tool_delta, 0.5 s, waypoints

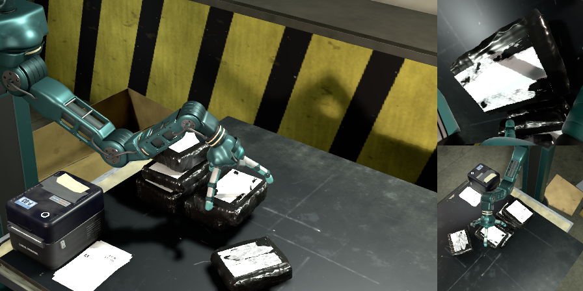R 73 970 1423, 18 98 -1, -98 18 4, 148, tips 0 -108 136, 94 54 138, -94 54 138. Camera 1909, 2 51 86, 100 -4 0

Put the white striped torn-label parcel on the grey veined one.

R502506541500500501500t500506504i493496504m506497504
